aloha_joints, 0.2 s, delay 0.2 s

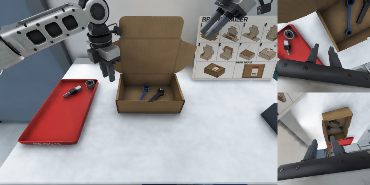R joints 110 32 -105 41 -46 95 -78, 581 -242 1059, 0 50 -87, -100 0 0, 38. L joints 86 28 -75 88 86 -103 16, 484 112 939, 0 0 -100, -68 -73 0, 30. Torso joints 343. Base. Head 0 45. Camera 121 0 1218, 70 0 -71, 0 -100 0
[1.506, 0.483, -1.311, 1.530, 1.501, -1.794, 0.284, 0.27, 1.922, 0.559, -1.825, 0.708, -0.810, 1.661, -1.362, 0.35, 0.343, 0.000, 0.000, 0.000, 0.002, 0.790]

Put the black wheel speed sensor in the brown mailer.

[1.478, 0.688, -1.280, 1.489, 1.480, -1.791, -0.010, 0.27, 1.923, 0.559, -1.825, 0.708, -0.810, 1.661, -1.361, 0.35, 0.344, 0.000, 0.000, 0.000, 0.001, 0.789]
